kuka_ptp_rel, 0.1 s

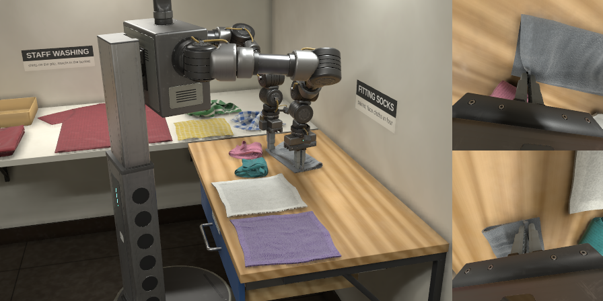R joints 87 26 -122 104 -58 -10 79, 465 -207 824, 0 1 -100, -100 5 0, 7. L joints 87 -5 -120 86 -60 -1 -1, 464 -1 831, 0 1 -100, -5 -100 -1, 4. Torso joints 783. Base. Camera -553 -1725 1608, 40 84 -37, 90 -44 -3

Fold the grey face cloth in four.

R: PTP_REL {A1 -0.07, A2 0.06, A3 0.02, A4 0.56, A5 -0.09, A6 -0.36, A7 0.42}
R: GRIP(23.8)
L: PTP_REL {A1 0.02, A2 0.32, A3 -0.01, A4 0.43, A5 0.01, A6 -0.19, A7 0.05}
L: GRIP(24.3)
